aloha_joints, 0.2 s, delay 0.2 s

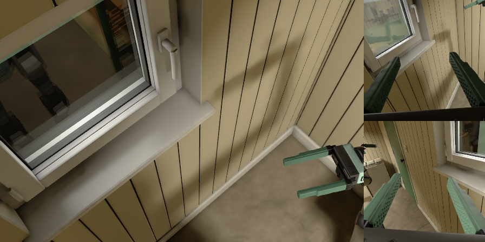R joints 35 64 37 102 -49 90 -1, 324 -339 1430, 47 88 -7, 84 -47 -27, 75. L joints 36 61 46 126 -55 83 0, 269 258 1430, 56 -83 -7, -83 -54 -14, 80. Torso joints 436. Camera 233 21 2269, 37 -28 -88, -65 -76 -3
[0.636, 1.058, 0.795, 2.205, -0.955, 1.454, 0.007, 1.00, 0.618, 1.121, 0.642, 1.782, -0.847, 1.564, -0.012, 0.93, 0.436]

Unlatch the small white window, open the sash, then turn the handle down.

[0.637, 1.059, 0.794, 2.204, -0.955, 1.453, 0.007, 1.00, 0.672, 1.205, 0.441, 1.780, -0.989, 1.367, -0.076, 0.65, 0.436]
